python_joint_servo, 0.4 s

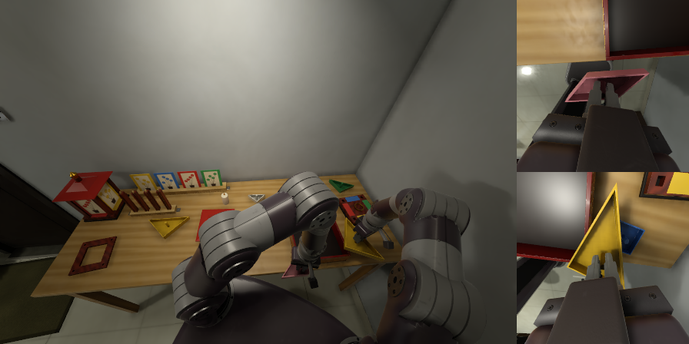R joints 6 49 20 81 -1 30 -54, 506 -240 124, 0 -1 -100, 74 -67 0, 11. L joints -43 32 32 106 0 10 57, 296 -33 125, 0 0 -100, 23 -97 0, 11. Torso joints 772. Base. Camera 18 30 890, 65 27 -71, 38 -92 0
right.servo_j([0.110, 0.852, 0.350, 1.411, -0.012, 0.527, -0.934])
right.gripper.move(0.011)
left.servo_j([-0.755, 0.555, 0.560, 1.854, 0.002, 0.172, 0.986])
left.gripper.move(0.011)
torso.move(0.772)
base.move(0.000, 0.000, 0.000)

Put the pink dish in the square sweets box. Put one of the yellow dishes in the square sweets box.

right.servo_j([0.112, 0.866, 0.343, 1.395, -0.011, 0.539, -0.937])
right.gripper.move(0.000)
left.servo_j([-0.750, 0.563, 0.555, 1.844, 0.009, 0.182, 0.975])
left.gripper.move(0.000)
base.move(0.034, -0.015, 0.000)
